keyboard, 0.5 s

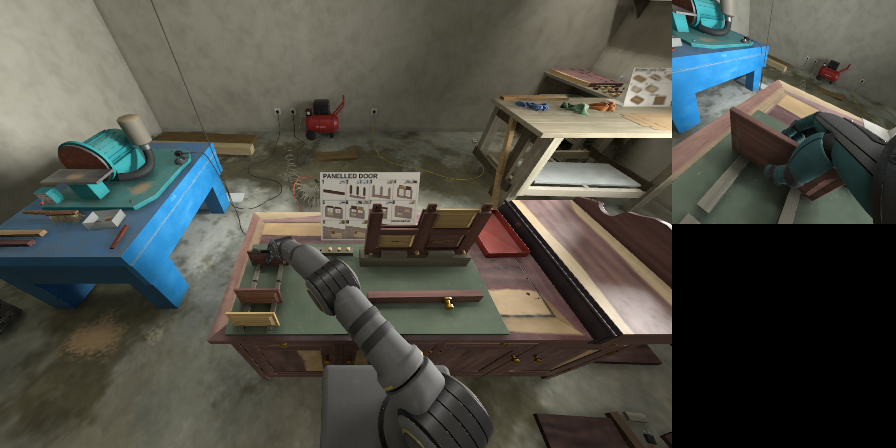R -260 736 554, -45 89 -8, -6 6 100, 29, tips 13 19 104, 20 60 105, 5 60 105. Base. Head 0 45. Camera 806, 0 71 71, 100 0 0

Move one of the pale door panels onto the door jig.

> d7 r52 s2 l1 z2 thumb 0 -1 0
